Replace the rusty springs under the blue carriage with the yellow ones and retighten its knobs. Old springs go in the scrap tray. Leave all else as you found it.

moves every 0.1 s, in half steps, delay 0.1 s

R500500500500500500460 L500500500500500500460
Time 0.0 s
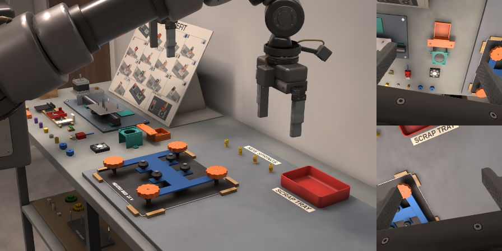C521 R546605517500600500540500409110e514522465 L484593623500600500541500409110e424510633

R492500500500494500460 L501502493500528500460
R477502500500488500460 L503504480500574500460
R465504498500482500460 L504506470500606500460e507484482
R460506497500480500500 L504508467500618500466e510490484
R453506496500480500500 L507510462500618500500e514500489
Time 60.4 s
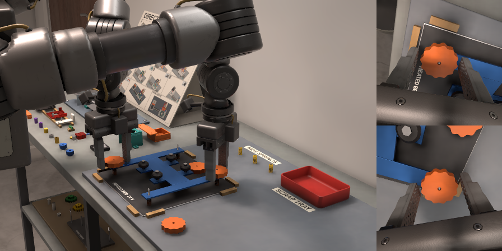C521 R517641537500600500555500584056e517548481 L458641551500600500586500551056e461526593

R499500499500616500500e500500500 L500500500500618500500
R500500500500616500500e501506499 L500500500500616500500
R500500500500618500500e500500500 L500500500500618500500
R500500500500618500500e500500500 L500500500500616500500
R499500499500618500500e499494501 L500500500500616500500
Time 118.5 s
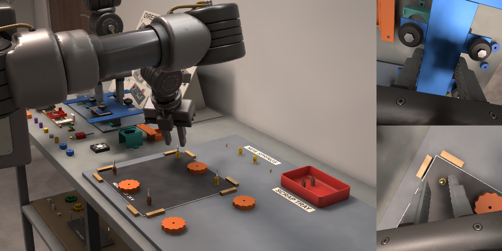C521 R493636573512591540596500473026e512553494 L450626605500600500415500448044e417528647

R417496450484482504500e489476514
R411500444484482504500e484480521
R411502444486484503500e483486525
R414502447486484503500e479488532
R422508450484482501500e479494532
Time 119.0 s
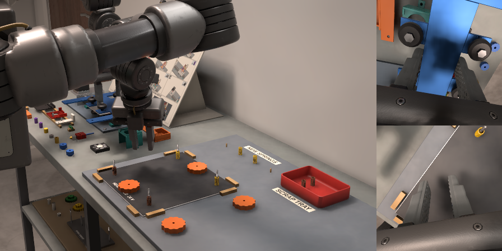C521 R473635560504595530599500487026e509548498 L450626605500600500415500448044e416528647

R435514457484482501500e474498534
R455524469487486501500
R475534483492492500500
R492538494
R499534499
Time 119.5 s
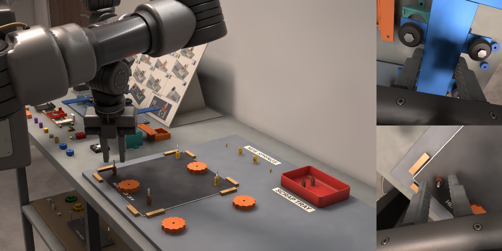C521 R459639552500598521600500499026e504549505 L450626605500600500415500448044e416528647

R501528499
R500518500
R500510500
hold
R500502500
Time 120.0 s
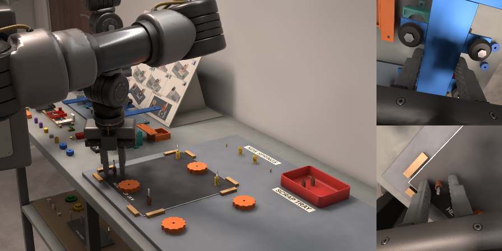C521 R459646551500598520600500500026e504554506 L450626605500600500415500448044e416528647

hold
hold
R499500499500500500481
hold
hold
hold
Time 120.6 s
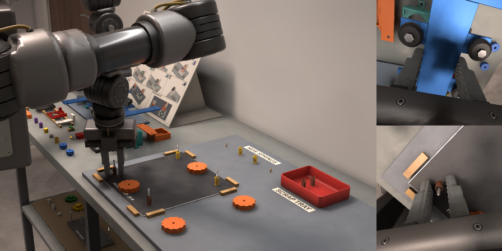C521 R459646551500598520600500500013e504555506 L450626605500600500415500448044e416528647

R500498500500500500496
R500494500
R500490500
R499482499
R499472499
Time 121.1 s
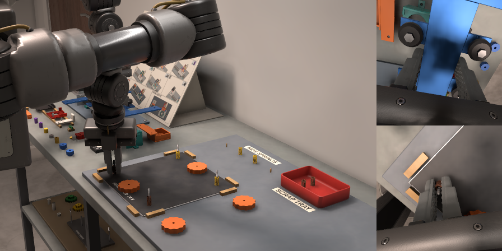C521 R459645552500598520600500500009e504554506 L450626605500600500415500448044e416528647

R500458500
R503450500
R525454494500506500500
R555466488500514500500
R586480482500520500500
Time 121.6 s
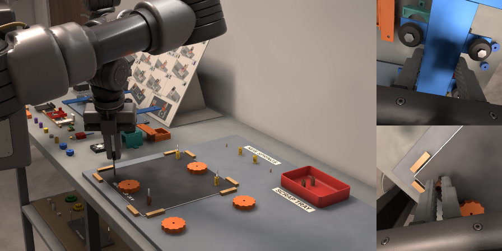C521 R460636551501598520600499498008e505546504 L450626605500600500415500448044e416528647

R606492479500522500500e543490427
R613498478500522500500e543494421
R615500479500524500500e537500427
R618500477500524500500e531506429
R616500478501522499500e526504435
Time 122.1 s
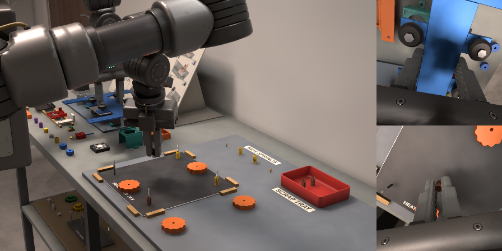C521 R485633546504598519598500480008e515544486 L450626605500600500415500448044e416528647

R618500477501522499500e522506439
R618500477501522499500e516500448
R615500477500522500500e512500458
R616498478499522499500
R616498478500522500500
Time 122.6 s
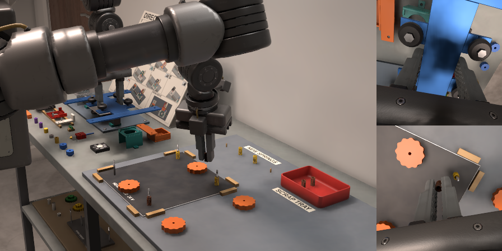C521 R514633540507598518592500462008e520545471 L450626605500600500415500448044e416528647

R616500478501522499500
R615500477501522499500
R616500478500524497500
R616498478499524499500
R615498479499522499500
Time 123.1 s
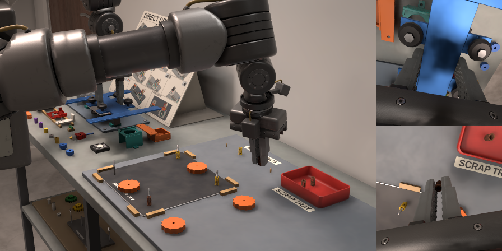C521 R543633535511598517583500444008e521547467 L450626605500600500415500448044e416528647

R613502478500522500500e493510535
R613506478501522499500
R595518482500522497500
R567536488500522497500
R534544495499516499500
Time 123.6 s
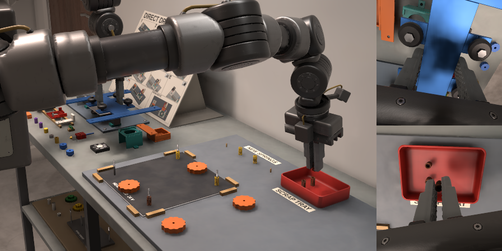C521 R571634529513598514571500430008e519552476 L450626605500600500415500448044e416528647

R513542499
R501534501
R499526499
R499518499
R499512501
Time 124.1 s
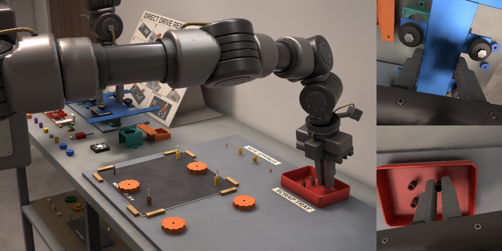C521 R575644528515598512566500425008e518560482 L450626605500600500415500448044e416528647

R499508501
hold
hold
hold
R500500500500500500511
hold
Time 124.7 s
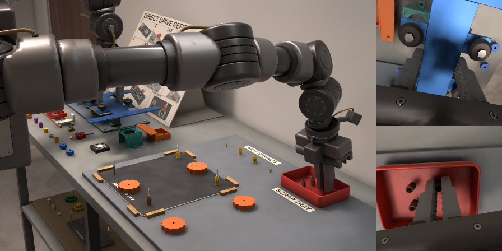C521 R575646529515598513566500425008e518561482 L450626605500600500415500448044e416528647

hold
R499498499
hold
R499494499
R500490500
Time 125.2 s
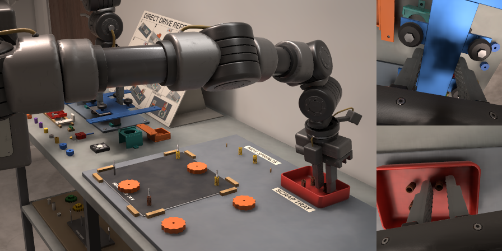C521 R575646528515598513566500425019e518561482 L450626605500600500415500448044e416528647

R500482500
R500476500
R500468500
R493466507501496499500
R477470528501488499500
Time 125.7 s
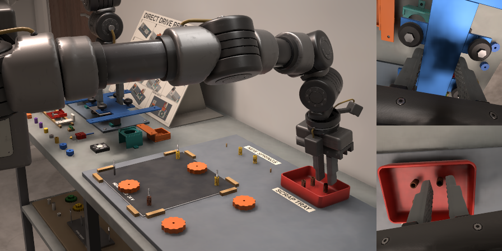C521 R575640529515598513566499425019e518558482 L450626605500600500415500448044e416528647

R459480552504482499500
R444490572503478497500e494480514
R436500580503478497500
R430504586503478497500
R430504586504478499500
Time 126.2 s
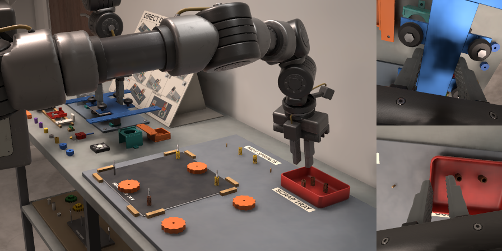C521 R564637544515597517577499437019e517553484 L450626605500600500415500448044e416528647

R430504586504476499500
R430504586504476499500
R430504589504476499500
R432504587503478497500
R432504584504478499500e462504558
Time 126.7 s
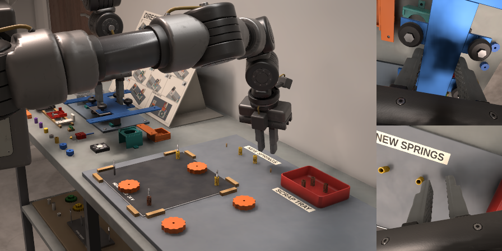C521 R547638566512597523588500453019e512555495 L450626605500600500415500448044e417528647

R439504577504478499500e467500552
R449502562504478499500
R464500544504480499500
R482502521
hold
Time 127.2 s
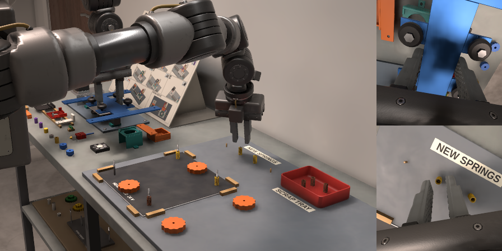C521 R534639582509596528595500470019e504556507 L450626605500600500415500448044e417528647

hold
hold
hold
R500514497500500500506
R500528497
R500536497
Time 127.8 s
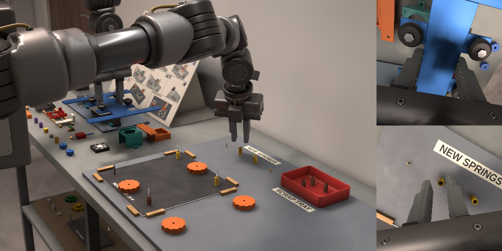C521 R534640582509596528595500470019e504556507 L450626605500600500415500448044e417528647

R501532499
R501524499
R500516500
hold
hold
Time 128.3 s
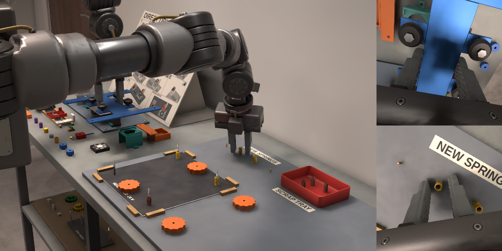C521 R534647582509596528595500470025e503561508 L450626605500600500415500448044e416528647

hold
R500498500500500500481
hold
R499500499
R499500499
hold
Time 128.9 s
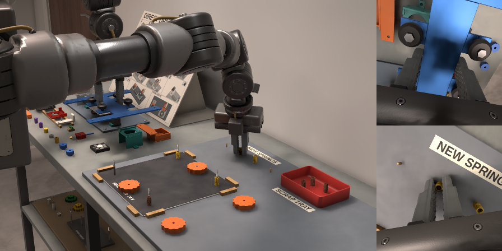C521 R534647582509596528595500470009e503562508 L450626605500600500415500448044e417528647

hold
R500500500500500500496
R500496500
R500490500
R500480500
R497470497
R489452494500496500500
